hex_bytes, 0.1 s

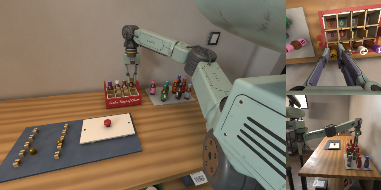R -57 300 713, 0 100 -1, -99 0 -16, 20. Base. Camera 418, 2 50 87, 100 -3 0

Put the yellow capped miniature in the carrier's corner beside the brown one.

80180180A800800800E8C800800800
